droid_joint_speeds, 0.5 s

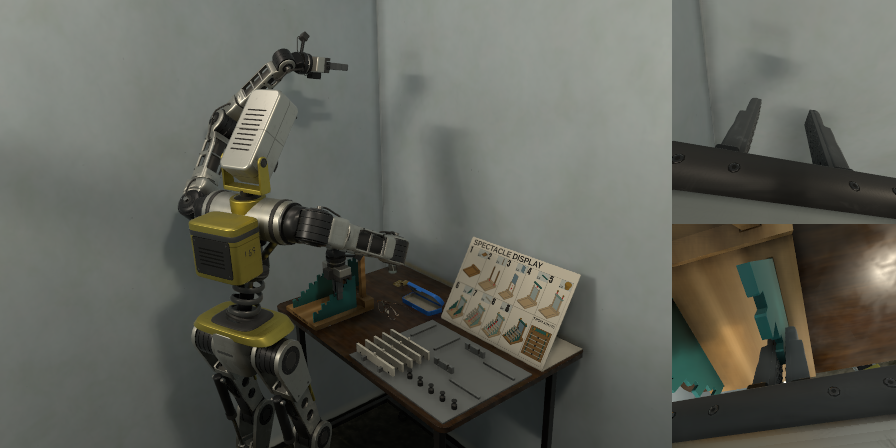R joints 61 24 -89 97 61 -83 98, 387 -52 88, 1 0 -100, -39 -92 0, 5. L joints 135 12 -74 60 -105 64 37, 539 -8 848, 90 -39 -17, -39 -92 0, 48. Torso joints 456. Base. Camera -1162 -1115 1018, 78 53 -33, 55 -84 -6

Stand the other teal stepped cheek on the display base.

[-0.02, -0.01, -0.01, -0.05, -0.02, 0.03, -0.03, 1.00, 0.00, 0.00, 0.00, 0.00, 0.00, 0.00, 0.00, 0.56, 0.000, 0.000, 0.000, 0.000]
